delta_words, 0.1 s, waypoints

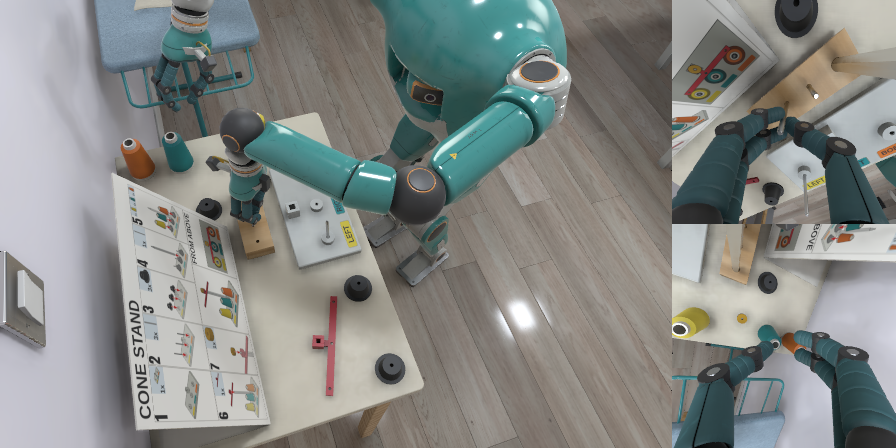R -277 713 674, -27 93 -26, -70 -37 -61, 22, tips 0 -20 145, 12 19 146, -12 19 147. L -152 874 522, -4 100 -7, 42 8 90, 0, tips 0 8 145, 12 -7 147, -12 -3 145. Base. Camera 964, 2 87 49, 100 -2 0

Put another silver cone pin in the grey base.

R right 0 tipaway 0 open 1t500499501i500500500m500500500 L right 31 up 65 near 4 tipright 1t500496498i500506497m500500500 B500500500
